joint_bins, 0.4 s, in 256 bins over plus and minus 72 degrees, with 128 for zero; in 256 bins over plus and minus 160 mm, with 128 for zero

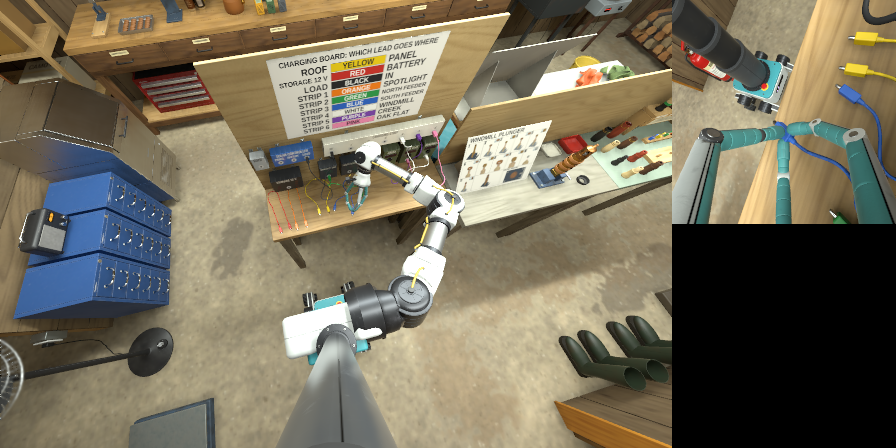R joints 69 48 -74 92 108 -97 57, 485 -215 52, -44 31 -84, 85 -15 -50, 6, tips 0 -5 197, 10 5 198, -10 5 198. Torso joints 428. Base. Camera 40 -23 1048, 36 -9 -93, -24 -97 0

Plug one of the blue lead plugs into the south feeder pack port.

127 137 135 149 109 140 61 21 128 127 128 128 128 128 129 129 127 128 128 128 128
